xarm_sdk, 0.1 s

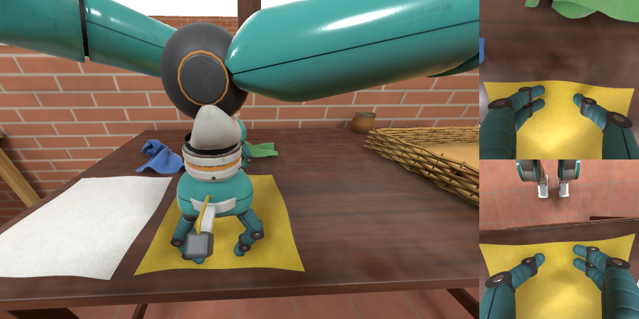R 351 31 20, 0 2 -100, -1 100 2, 43, tips 0 -31 145, 12 29 147, -12 29 147. L 560 31 22, 1 1 -100, 1 -100 -1, 43, tips 0 30 146, 12 -30 147, -12 -30 147. Base. Head 0 29. Camera 199 0 259, 88 0 -48, 0 -100 0
right.set_servo_cartesian([350.5, 30.9, 19.9, 179.0, 0.2, -179.3])
right.set_gripper_position(287)
right.move_thumb(0.0, -30.5, 145.3)
right.move_index(11.5, 29.0, 146.6)
right.move_middle(-11.5, 29.2, 146.9)
left.set_servo_cartesian([560.2, 30.9, 21.6, -179.5, -0.3, 0.8])
left.set_gripper_position(288)
left.move_thumb(0.0, 30.2, 145.6)
left.move_index(11.5, -29.6, 146.9)
left.move_middle(-11.5, -29.7, 146.8)
base.move(0.0, 0.0, 0.0)
head.move(0.0, 28.7)

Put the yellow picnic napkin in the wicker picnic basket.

right.set_servo_cartesian([350.5, 30.9, 17.9, 179.0, 0.2, -179.3])
right.set_gripper_position(284)
right.move_thumb(0.0, -30.3, 145.3)
right.move_index(11.5, 29.4, 146.6)
right.move_middle(-11.5, 29.0, 146.9)
left.set_servo_cartesian([560.2, 30.9, 19.6, -179.5, -0.3, 0.8])
left.set_gripper_position(286)
left.move_thumb(0.0, 30.8, 145.5)
left.move_index(11.5, -29.4, 146.9)
left.move_middle(-11.5, -29.5, 146.8)
base.move(0.2, 0.0, 0.0)
